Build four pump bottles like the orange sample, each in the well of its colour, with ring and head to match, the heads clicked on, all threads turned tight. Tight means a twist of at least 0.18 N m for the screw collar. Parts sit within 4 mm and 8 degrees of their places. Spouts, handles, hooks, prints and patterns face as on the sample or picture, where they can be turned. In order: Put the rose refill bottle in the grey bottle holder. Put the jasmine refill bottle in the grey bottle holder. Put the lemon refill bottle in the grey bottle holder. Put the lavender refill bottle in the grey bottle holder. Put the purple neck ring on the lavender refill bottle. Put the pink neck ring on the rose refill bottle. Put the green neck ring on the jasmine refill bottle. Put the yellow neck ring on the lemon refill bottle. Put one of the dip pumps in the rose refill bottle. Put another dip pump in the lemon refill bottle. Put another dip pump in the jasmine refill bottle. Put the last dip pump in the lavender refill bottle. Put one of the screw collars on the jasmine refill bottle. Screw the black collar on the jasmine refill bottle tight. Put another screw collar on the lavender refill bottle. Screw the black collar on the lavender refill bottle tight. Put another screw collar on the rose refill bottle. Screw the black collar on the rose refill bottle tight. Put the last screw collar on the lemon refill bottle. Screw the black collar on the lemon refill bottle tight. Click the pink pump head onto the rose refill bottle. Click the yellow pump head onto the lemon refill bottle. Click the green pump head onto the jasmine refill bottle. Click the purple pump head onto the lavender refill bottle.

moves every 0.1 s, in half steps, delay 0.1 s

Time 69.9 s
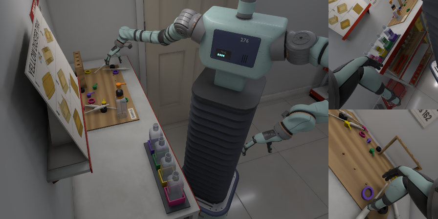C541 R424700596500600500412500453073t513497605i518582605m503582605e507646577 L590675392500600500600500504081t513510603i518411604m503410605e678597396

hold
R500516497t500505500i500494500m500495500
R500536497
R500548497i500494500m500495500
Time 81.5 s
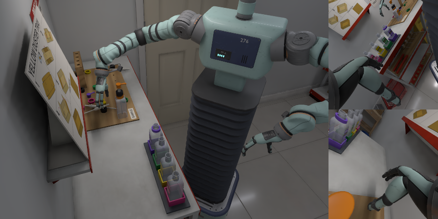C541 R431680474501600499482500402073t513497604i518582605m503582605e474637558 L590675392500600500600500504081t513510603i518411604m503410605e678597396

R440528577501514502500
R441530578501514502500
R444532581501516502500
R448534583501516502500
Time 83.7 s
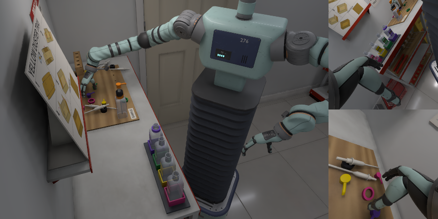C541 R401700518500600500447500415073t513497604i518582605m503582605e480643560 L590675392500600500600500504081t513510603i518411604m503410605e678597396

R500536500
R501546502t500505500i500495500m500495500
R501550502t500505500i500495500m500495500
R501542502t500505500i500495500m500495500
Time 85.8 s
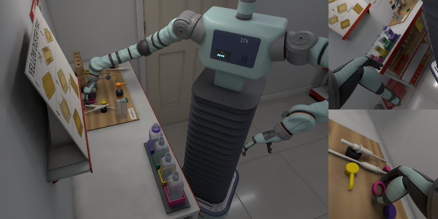C541 R401715518500600499446500416033t513515604i518561605m503561605e479650552 L590675392500600500600500504081t513510603i518411604m503410605e678597396

R503494500
R503478500t501508499
R505456496
R512436484500498500500
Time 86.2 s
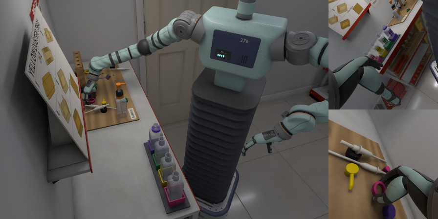C541 R401713518500600500446500416033t513515605i518561605m503560605e479649553 L590675392500600500600500504081t513510603i518411604m503410605e678597396

R525424470
R540424452500498500500t501510498i500493498
R554432437t501511498i500492498e511476533
R559440427t501512498m501496499
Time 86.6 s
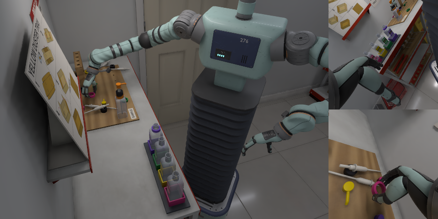C541 R406699511500600500447500415033t513515605i518560605m503560605e481642562 L590675392500600500600500504081t513510603i518411604m503410605e678597396

R560446423497498500500
R563454421
R565460419499498498500
R565464416e484496485
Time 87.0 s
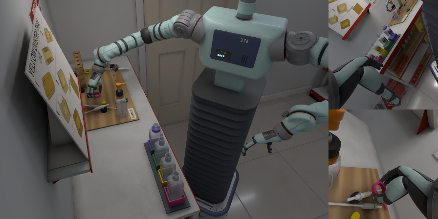C541 R419687494499600500448499415033t513515604i518560605m504560605e482638566 L590675392500600500600500504081t513510603i518411604m503410605e678597396

R567466415499498498500e482504476
R565468416e478504472
R565470416e474506464
R565472416499498498500e472510456
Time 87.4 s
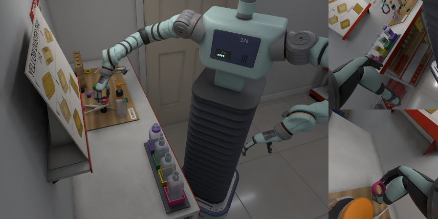C541 R433680475499600500449500414033t513515604i518560605m504560605e477638561 L590675392500600500600500504081t513510603i518411604m503410605e678597396

R566476418e470512447
R568478417e470516438
R567476415500498500500e472520429
R565478416
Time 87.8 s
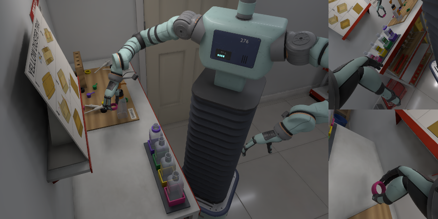C541 R448676456500600500449500414033t513515604i518560605m504560605e471640549 L590675392500600500600500504081t513510603i518411604m503410605e678597396

R566480418499498498500
R568480417
R568482417
R568484417e505528397
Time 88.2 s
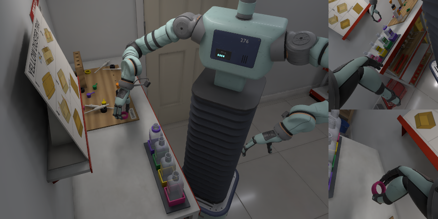C541 R462672437500600500450500413033t513515604i518560605m504560605e466645529 L590675392500600500600500504081t513510603i518411604m503410605e678597396

R566484418497498500500e515528396
R568486417
R569488418500498500500
R568488420
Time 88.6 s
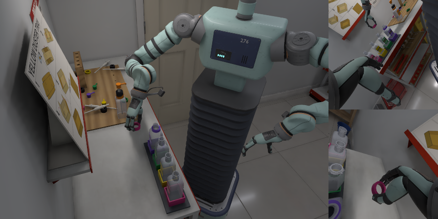C541 R477669418500600500451499413033t513515604i518560605m504560605e468650506 L590675392500600500600500504081t513510603i518411604m503410605e678597396

R566490418
R566490418497498500500
R566490418
R566494418499498498500
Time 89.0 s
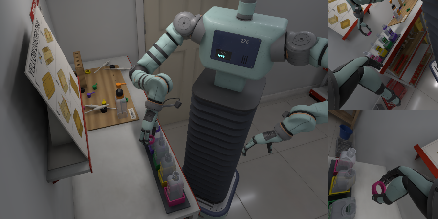C541 R492667399499600500452500412033t513515604i518560605m504560605e476650483 L590675392500600500600500504081t513510603i518411604m503410605e678597397

R566496418
R565498419497498500500
R560502426
R545508442499496498500
